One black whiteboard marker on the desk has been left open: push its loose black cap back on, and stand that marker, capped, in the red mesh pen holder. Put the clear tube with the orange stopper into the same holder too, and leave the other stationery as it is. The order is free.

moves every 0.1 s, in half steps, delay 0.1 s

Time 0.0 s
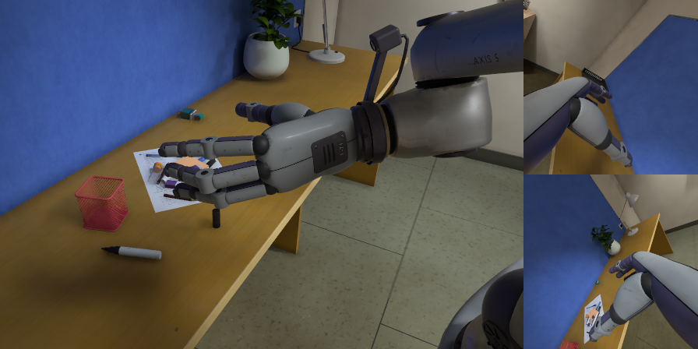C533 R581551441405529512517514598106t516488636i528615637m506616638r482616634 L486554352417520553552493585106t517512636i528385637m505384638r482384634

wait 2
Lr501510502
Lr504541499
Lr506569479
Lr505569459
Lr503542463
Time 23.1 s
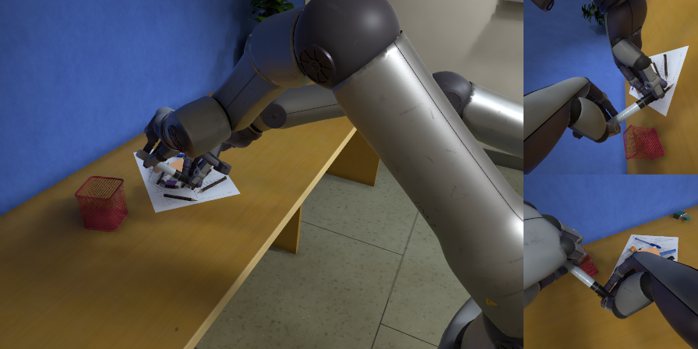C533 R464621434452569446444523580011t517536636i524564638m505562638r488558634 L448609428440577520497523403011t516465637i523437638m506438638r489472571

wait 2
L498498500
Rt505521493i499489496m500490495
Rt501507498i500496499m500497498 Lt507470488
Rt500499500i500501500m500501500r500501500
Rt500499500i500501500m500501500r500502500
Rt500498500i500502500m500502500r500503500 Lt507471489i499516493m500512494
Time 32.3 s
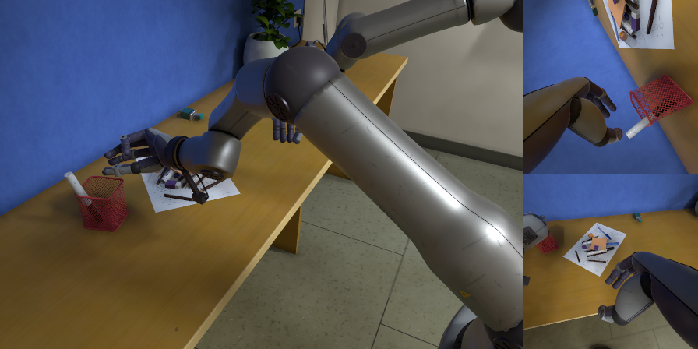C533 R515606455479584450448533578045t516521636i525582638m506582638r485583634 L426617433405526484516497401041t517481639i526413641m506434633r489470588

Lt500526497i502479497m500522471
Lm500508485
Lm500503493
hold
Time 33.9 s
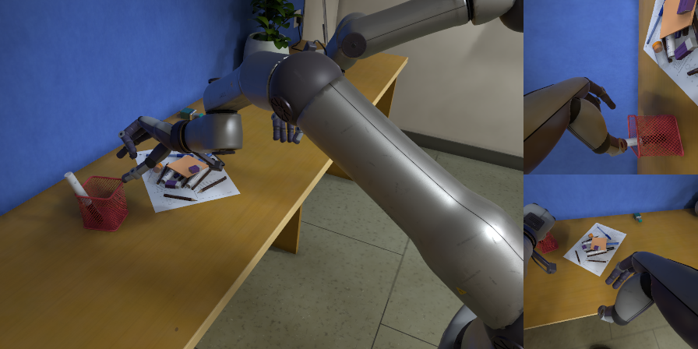C533 R515606455479584450448533578045t516521636i525582638m505582638r485583634 L429620442424561479545528415032t517489637i525420638m506463599r489470588

L505504518527486482500t500490500i500505500
L503506516527484482500t500490500
L503506516527484480500t500490500
L503506516527484480500t500496499i499507498m500501499r500500499
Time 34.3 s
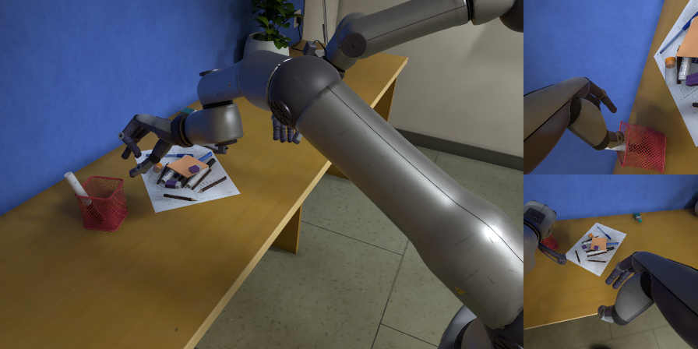C533 R515606455479584450448533578045t516521636i525582638m506582638r485583634 L431622446436575485560537429016t517477637i524426638m506463599r489470588

L505506518527484480500t500499500i500501500m500501500r500499500
L503506516527484480500t500499500i500501500r500499500
L503506516527484480500t500491498i499506498m500501498r500501498
L503506516527486480500t500498500i500498500m500499500r500501500
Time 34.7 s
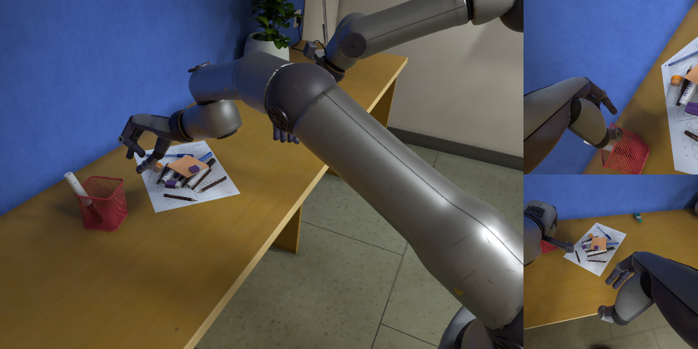C533 R515606455479584450448533578045t516521636i525582638m506582638r485583634 L432623450449586494573540445010t517473637i524429638m506464598r489469588

L503508516527486480500t499499500r500500501
L501508514527484480500t500502501m500499501
L501508514525484481500
L501508514525484481500
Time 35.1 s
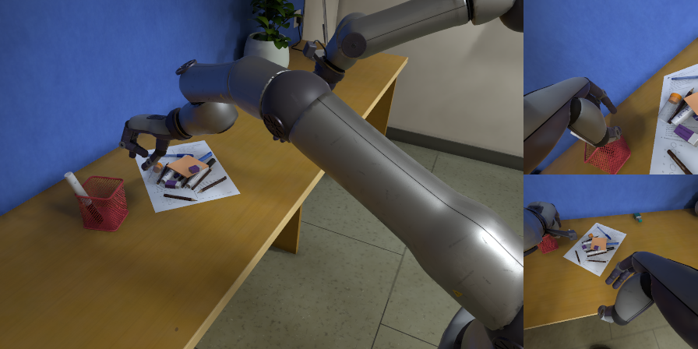C533 R515606455479584450448533578045t516521636i525582638m506582638r485583634 L433625454462592506585537462009t516471637i524428638m505463598r489469588

L503510514527484480500
L503510514527484480500
L501508514525484481500
L501510514525484479500
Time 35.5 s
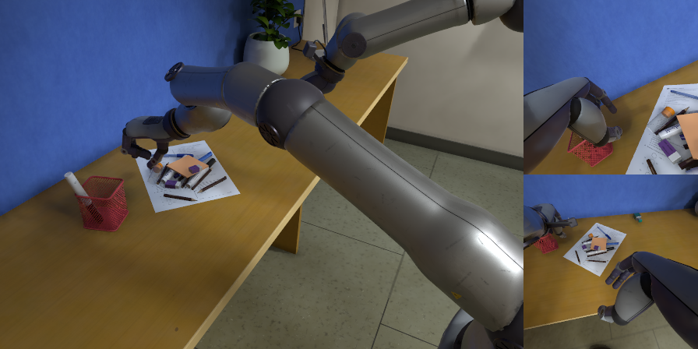C533 R515606455479584450448533578045t516521636i525582638m505582638r485583634 L434627458474595520593530480009t517471637i524427638m506463598r489469589

L501510514527484478500
L501512512527484480500
L501512512527484480500
L499514512525484479500
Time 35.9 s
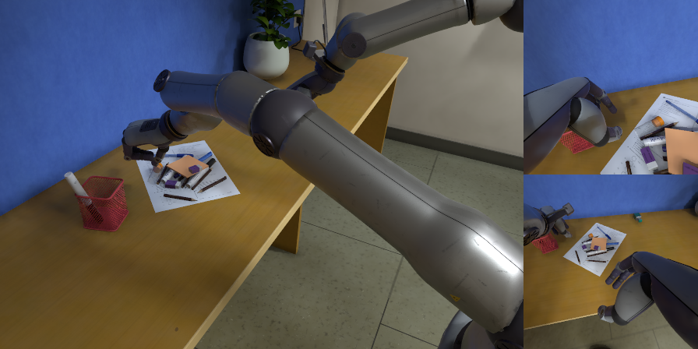C533 R515606455479584450448533578045t516521636i525582638m505582638r485583634 L435629461485592536599517497009t517471637i524427638m505463598r489469589

L499514512525484479500
L501514512525484479500
L499516512525484479500
L499518512525484479500
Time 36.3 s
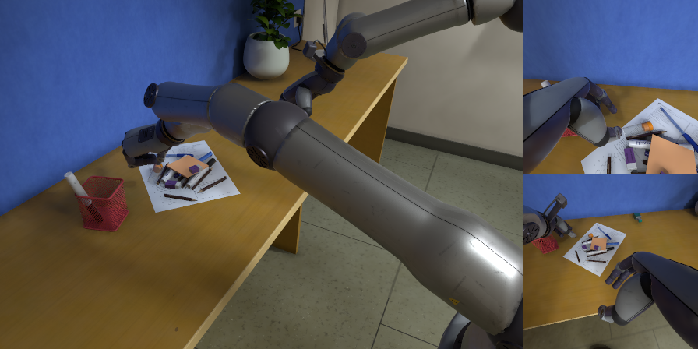C533 R515606455479584450448533578045t516521636i525582638m506582638r485583634 L435632465494586551599500512009t517471637i524427638m505463598r489469589

L501522512525484481500
L499528510523486483500
L499536510517488483500
L499536510509494489500
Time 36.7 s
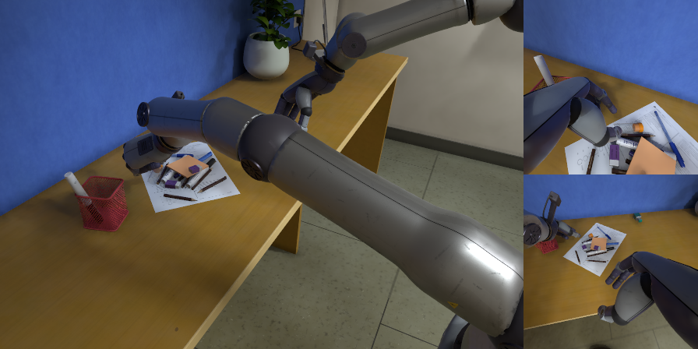C533 R515606455479584450448533578045t516521636i525582638m506582638r485583634 L435637468499576565596483521009t517471637i524427638m505463598r489469589

L498528508504498498500
L498518504
hold
hold
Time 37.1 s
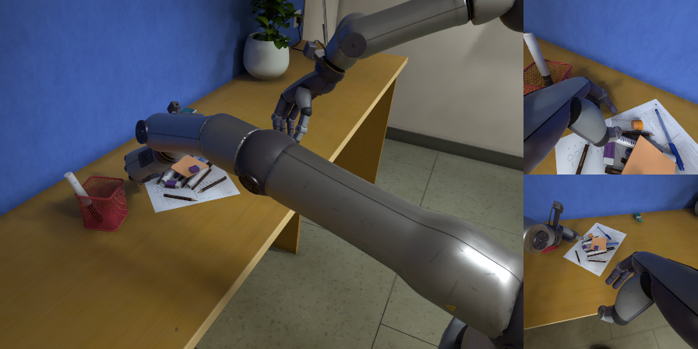C533 R515606455479584450448533578045t516521636i525582638m505582638r485583634 L435642469500574567595479523009t517471637i524427638m506463598r489469589

hold
L498510506498500500500
L495520510496502500500
L495528510
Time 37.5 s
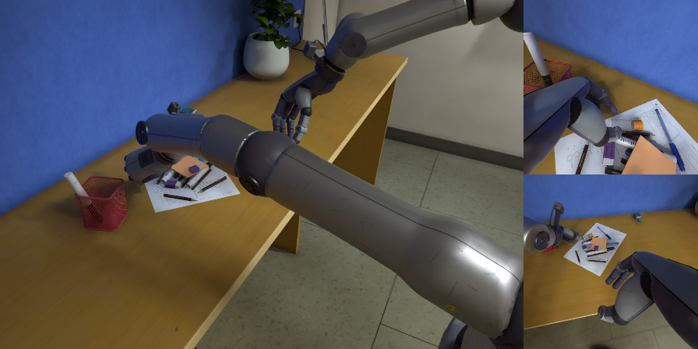C533 R515606455479584450448533578045t516521636i525582638m506582638r485583634 L434644470500575566595480523009t517471637i524427638m506463598r489469589

L496526506
L500524504
L500516500
L500510500
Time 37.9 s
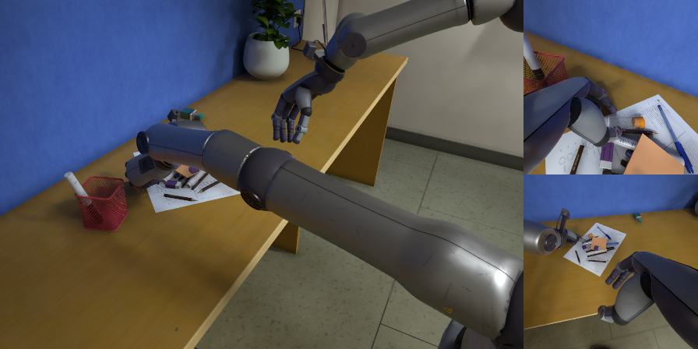C533 R515606455479584450448533578045t516521636i525582638m506582638r485583634 L434649471501575566595480522009t517470637i524427638m506463598r489469589

Lt499501500
hold
hold
L500500500
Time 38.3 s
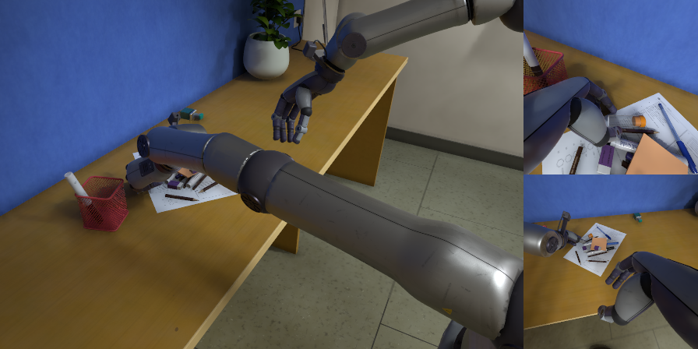C533 R515606455479584450448533578045t516521636i525582638m505582638r485583634 L434650471500575566595480522009t517471637i524427638m505463598r489469589

hold
hold
hold
hold
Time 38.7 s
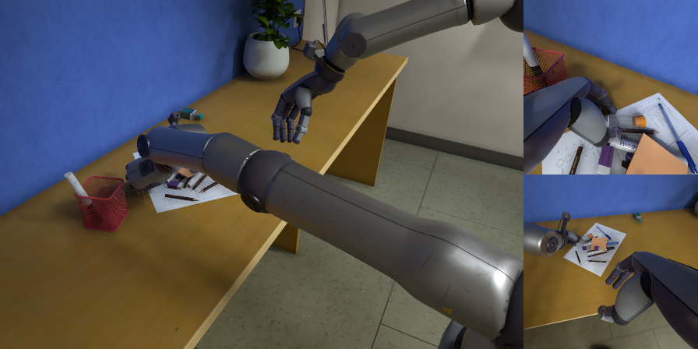C533 R515606455479584450448533578045t516521636i525582638m506582638r485583634 L434650471500575566595480522009t517471637i524427638m505463598r489469589

hold
hold
hold
Lt500497500i500502500
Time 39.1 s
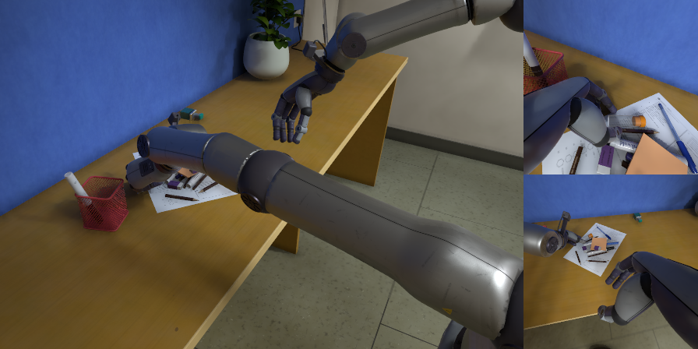C533 R515606455479584450448533578045t516521636i525582638m506582638r485583634 L434650471500575566595480522009t517471637i524427638m506463598r489469589

Lt500495500i500504500
hold
Lt500496500i500504500
Lt500501500i500499500
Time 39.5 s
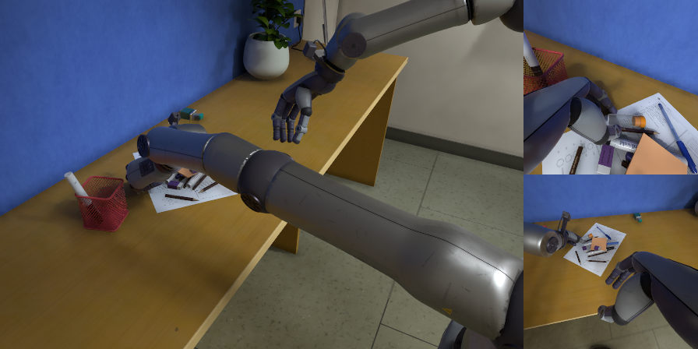C533 R515606455479584450448533578045t516521636i525582638m506582638r485583634 L434650471500575566595480522004t517467637i524431638m505463598r489469589

Lt500496499i500505499m500501499r500501498
Lt500491497i499509497m500502495r500502495
Lt501487497i499513496
Lt501488497i499511496m500502495r500501495
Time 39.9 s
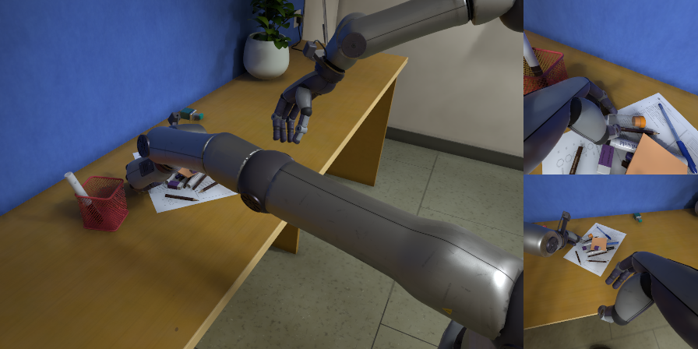C533 R515606455479584450448533578045t516521636i525582638m505582638r485583634 L434650471500575566595480522001t516466636i524432638m505465594r489471585

Lt502488497i499512496m500502495r500501495
Lm500502495r500501495
Lm500502495r500501495
Lm500501495r500501495
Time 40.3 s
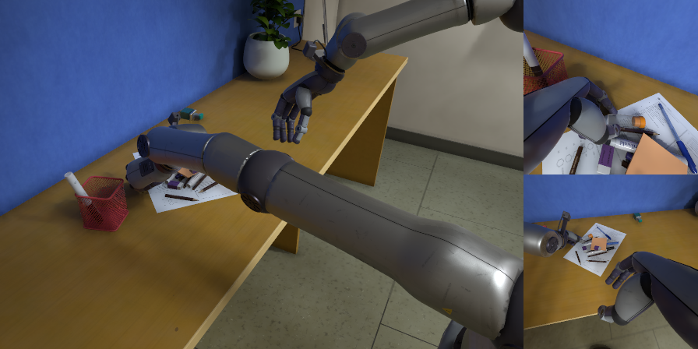C533 R515606455479584450448533578045t516521636i525582638m505582638r485583634 L434650471500575566595480522000t516465636i524432638m505467589r489472579

Lm500501495r500501495
Lm500501495r500500495
L500498500m500501495r500500496
L500490498
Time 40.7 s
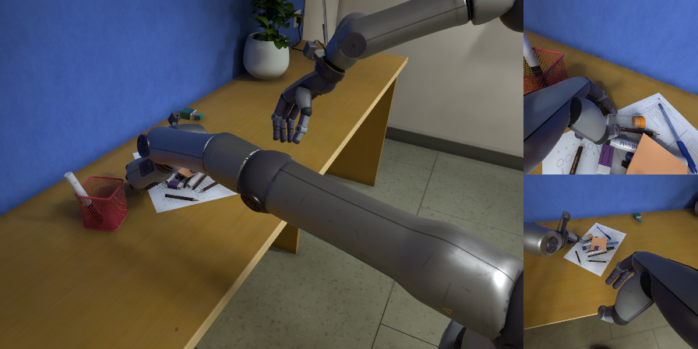C533 R515606455479584450448533578045t516521636i525582638m505582638r485583634 L434650471500575566595480522000t516465636i524433638m505468583r489472573

L500478494t503488497m500500496r500500498
L498462492498500500500
L497452488496502502500
L497444486489510511500
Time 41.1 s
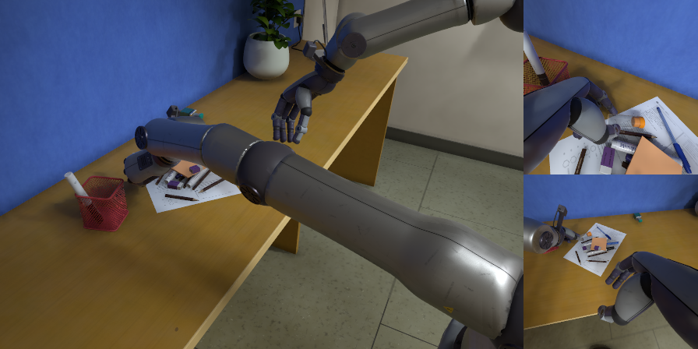C533 R515606455479584450448533578045t516521636i525582638m505582638r485583634 L433642469500576565596481522000t516465636i524432638m506468579r489472571

L497444484481518517500
L495450482477522521500
L491456478477522521500
L489462479475520519500
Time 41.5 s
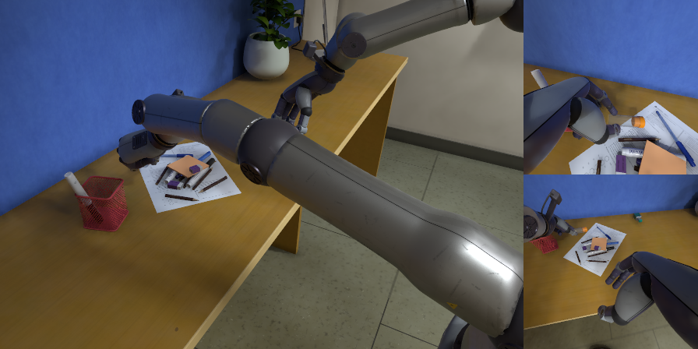C533 R515606455479584450448533578045t516521636i525582638m505582638r485583634 L432632465497585553600498509000t516465636i524432638m506468579r489472571

L487464479475520519500
L487468477477520521500
L487468475477520521500
L487470475477522519500
